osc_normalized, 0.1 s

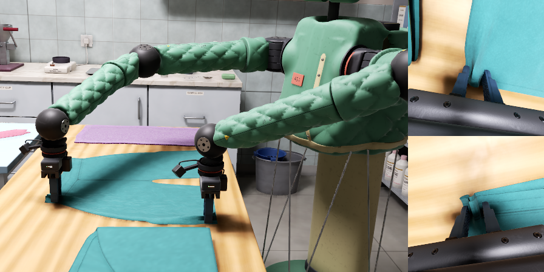R 1021 -84 816, 0 0 -100, -50 -87 0, 25. L 714 231 814, 0 0 -100, -50 -86 0, 25. Base. Camera 1383 1184 1375, -54 -79 -28, -83 55 4

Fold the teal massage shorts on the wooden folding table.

[-0.004, -0.006, 0.000, 0.000, 0.003, -0.010, 0.63, -0.009, -0.006, 0.000, -0.009, -0.002, 0.000, 0.65, 0.000, 0.000, 0.000]
